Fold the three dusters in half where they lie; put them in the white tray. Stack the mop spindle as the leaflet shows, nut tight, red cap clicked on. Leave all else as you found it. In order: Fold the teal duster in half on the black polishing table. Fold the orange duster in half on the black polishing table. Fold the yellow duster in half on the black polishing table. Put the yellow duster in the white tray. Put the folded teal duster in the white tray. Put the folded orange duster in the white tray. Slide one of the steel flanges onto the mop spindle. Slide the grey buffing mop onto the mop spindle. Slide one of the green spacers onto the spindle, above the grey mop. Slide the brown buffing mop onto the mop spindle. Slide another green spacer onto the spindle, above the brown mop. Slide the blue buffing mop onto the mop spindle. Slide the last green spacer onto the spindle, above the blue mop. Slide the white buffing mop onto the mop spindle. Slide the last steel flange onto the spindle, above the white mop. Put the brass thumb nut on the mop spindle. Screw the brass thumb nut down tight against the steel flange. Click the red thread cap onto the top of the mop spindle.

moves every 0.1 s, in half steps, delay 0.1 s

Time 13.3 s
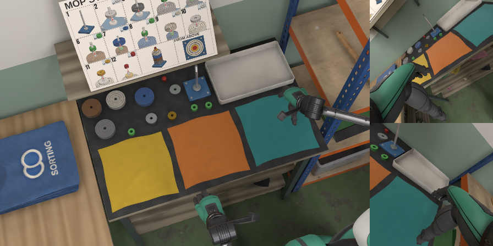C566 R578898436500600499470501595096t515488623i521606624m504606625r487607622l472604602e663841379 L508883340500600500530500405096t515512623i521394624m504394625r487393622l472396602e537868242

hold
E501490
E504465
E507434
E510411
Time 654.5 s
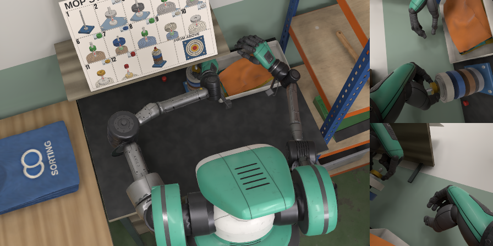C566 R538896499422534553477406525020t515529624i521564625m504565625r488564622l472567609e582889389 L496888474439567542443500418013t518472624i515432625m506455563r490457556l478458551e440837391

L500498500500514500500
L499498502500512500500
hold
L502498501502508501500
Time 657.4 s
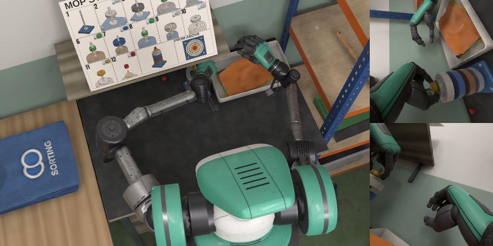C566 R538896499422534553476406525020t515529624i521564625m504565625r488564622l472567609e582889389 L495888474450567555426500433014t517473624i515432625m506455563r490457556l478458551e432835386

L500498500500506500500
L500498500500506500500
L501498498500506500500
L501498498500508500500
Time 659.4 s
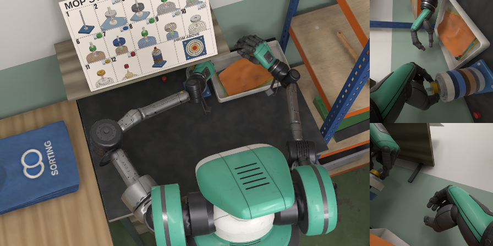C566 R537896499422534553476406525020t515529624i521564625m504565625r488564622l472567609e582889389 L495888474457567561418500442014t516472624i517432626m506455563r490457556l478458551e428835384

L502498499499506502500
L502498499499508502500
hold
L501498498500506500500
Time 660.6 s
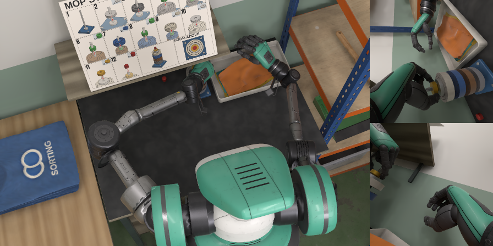C566 R538896499422534553476406525020t515529624i521564625m504565625r488564622l472567609e582889389 L495888474461567564414500448014t516473624i517432626m506455563r490457556l478458551e426835382

L501498498500512500500
L503500497500498500500t497471489
Lt512481492i502529487
Li502527488
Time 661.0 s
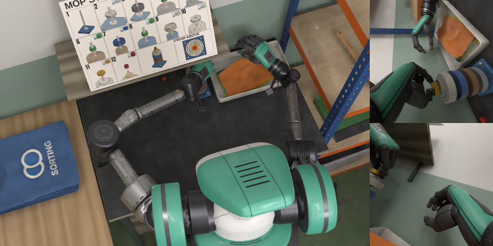C566 R538897500423534553477406525020t515529624i521564625m504565625r488564622l472567609e582889389 L495888475462566564414501449000t505460620i518437625m506455563r490457556l478458551e426836383

hold
hold
L501496496500500500500
hold
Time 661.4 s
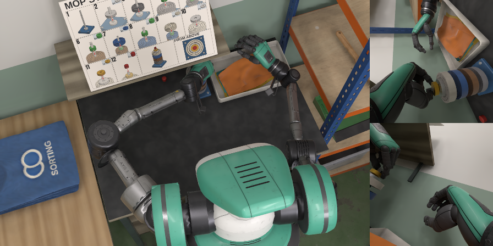C566 R538897499422534553477406525020t515529624i521564625m504565625r488564622l472567609e582889389 L495887476463566565414501449000t507460620i516437624m506455563r490457556l478458551e426835383

L500498494t510478491i505530486
L500500492
L501498498500500500500
hold
Lt508478490
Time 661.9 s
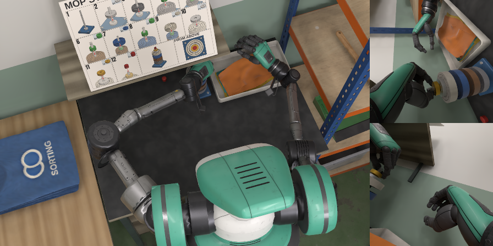C566 R537896499422534553476406525020t515529624i521564625m504565625r488564622l472567609e582889389 L495887476463566565413501450000t509459621i516439624m506455563r490457556l478458551e426835383

hold
L501498498500500500500t506478490i505528487
hold
hold
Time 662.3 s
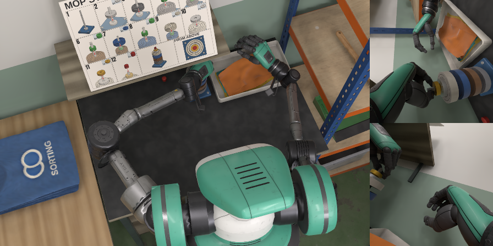C566 R538896499422534553476406525020t515529624i521564625m504565625r488564622l472567609e582889389 L495887476464566566413502451000t508459621i516440624m506455563r490457556l478458551e426836383

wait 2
Lt503488496i503514495
Lt500501500i500499500
hold
Lt500501500i499499500
Lt501501500i500499500
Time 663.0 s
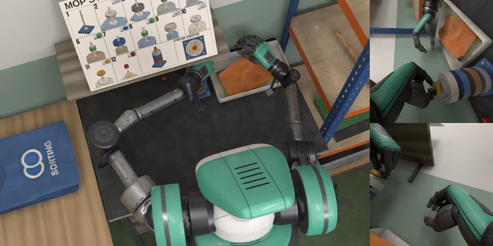C566 R538896499422534553477406525020t515529624i521564625m504565625r488564622l472567609e582889389 L495887476464566565413502450000t508462621i516438625m506455563r490457556l478458551e426836383

Lt501502500i500498500
Lt503514502i499490500m500502503r500502504l501502502
Lt506522503i499486501m500501504l500501503
Lt508524503i500490501m500502507r500502507l501502506
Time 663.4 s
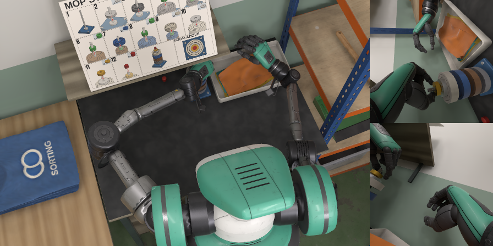C566 R538896499422534553477406525020t515529624i521564625m504565625r488564622l472567609e582889389 L495887476464566565413502450016t510473623i515428625m506456565r490459559l478459553e426835383

Lt509519501i500496500m500501507l500501504
Lt502504501m500500506r500500504
Lt499496500m500499504r500500502l500500502
Lt498493500r500500502
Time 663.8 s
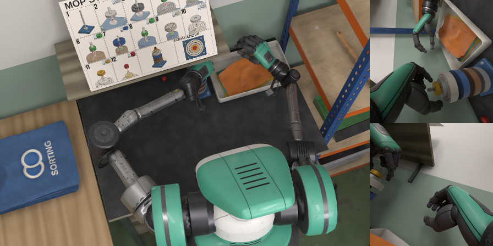C566 R538896499422534553477406525020t515529624i521564625m504565625r488564622l472567609e582889389 L495887476463566565413501450031t516487624i515424625m506457573r490459564l478460557e426835383

Ll500500502
Lr500500501
hold
Ll501501501
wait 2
L506500479498498501500t500495500i500504500
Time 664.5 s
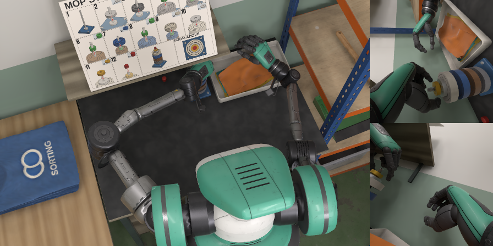C566 R538896499422534553477406525020t515529624i521564625m504565625r488564622l472567609e582889389 L495887476463566565413501450027t515483624i515424625m506456574r490460566l479461560e426835383

L510502461497498503500
L513498458t500499500i500501500
L514496462t500495499i500505499m500500499r500500499l500500499
L515494459t500499500i500501500m500500501r499500500l500499500
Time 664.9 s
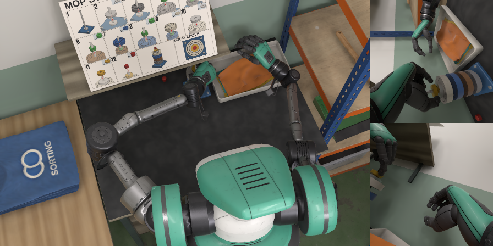C566 R538896499422534553477406525020t515529624i521564625m504565625r488564622l472567609e582889389 L498887468462567564414500449021t515478624i515428625m506456574r490460566l479461560e425836381

L512494454t500497500i500503500m500501500
L509494457t500491499i501509499m500500498r500500498l500500498
L505494464t500499500i500501500m499500500r501500500l500501500e490492491
L495498474t500503501i500497501m500500501r500500501
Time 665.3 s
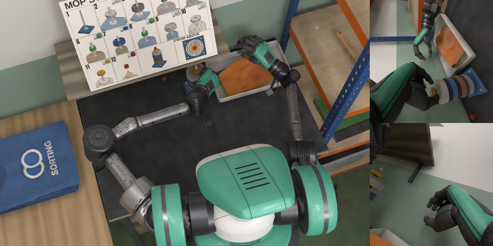C566 R538896499422534553476406525020t515529624i521564625m504565625r488564622l472567609e582889389 L500886459462567564414500449012t515472624i516434624m506457573r490460565l479461559e423835380

L480500480499502502500i499495501l500500501
L464506480501502502500
L452506479503504503500
L446508477501504502500
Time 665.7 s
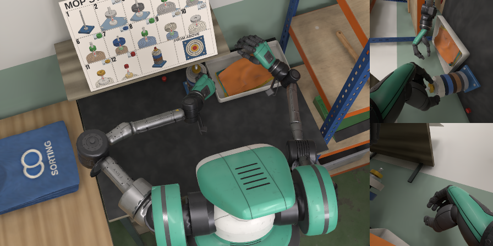C566 R538896499422534553477406525020t515529624i521564625m504565625r488564622l472567609e582888389 L493887455462565566413499451019t515477625i515429625m506457574r490460566l478461560e416836373

L446508477501504502500
L449510482
L451514489
L451522499e480502468
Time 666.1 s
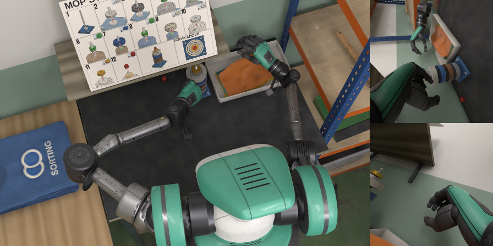C566 R538896499422534553477406525020t515529624i521564625m504565625r488564622l472567609e582888389 L482889451463565567412499453019t515477625i515429625m507457574r490460566l478461560e409837364

L450528509
L450532518
L451538522
L458540526
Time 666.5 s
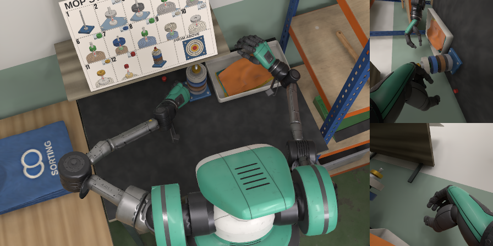C566 R538896499422534553476406525020t515529624i521564625m504565625r488564622l472567609e582888389 L471896454463565567412499452019t515477625i515429625m507457574r490460566l478461560e406839359

L469538531
L481536532
L487534534
L489532532
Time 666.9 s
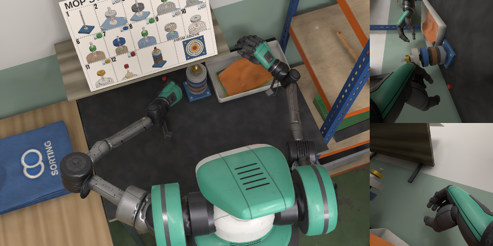C566 R538896499423534553476406525020t515529624i521564625m504565625r488564622l472567609e582889389 L466904461463565567412498453019t515477625i515429625m507457574r490460566l478461560e408842361

L489532532
L491530533
L491530533
L496528532
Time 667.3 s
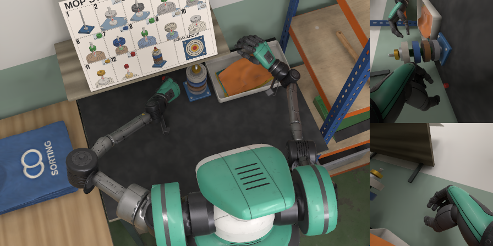C566 R538896499423534553476406525020t515529624i521564625m504565625r488564622l472567609e582889389 L464911468463565567412498453019t515477625i515429625m507457574r490460566l478461560e411845366

L496528532
L496526530e519510524
L499526529
L501522527
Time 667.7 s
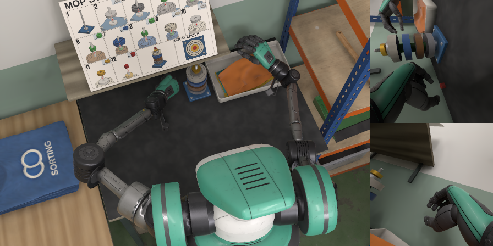C566 R538896499422534553477406525020t515529624i521564625m504565625r488564622l472567609e582889389 L463917475463565567412498453019t515477625i515429625m507457574r490460566l478461560e415848371

L500520525
L500510515
hold
hold
